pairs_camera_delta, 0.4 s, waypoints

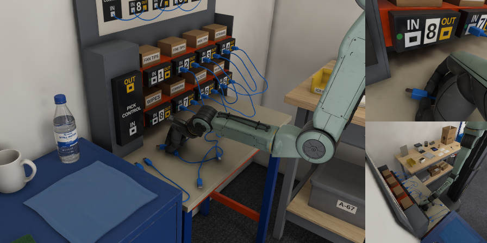R -60 103 1296, -49 78 40, -4 -48 88, 0, tips 23 41 129, 24 68 131, 8 53 79, -14 49 70. Base. Camera 714, 2 -88 -48

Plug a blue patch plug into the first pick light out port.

position x=+6 y=+2 z=+2 rotation rx=+0.1 ry=+0.9 rz=+0.2 grip=-1 thumb thumb_x=+2 thumb_y=+20 thumb_z=-11 index index_x=+4 index_y=-20 index_z=-12 middle middle_x=+0 middle_y=+1 middle_z=-3 ring ring_x=+0 ring_y=+2 ring_z=-2 | base forward=+0 left=+0 turn_left=+0.0
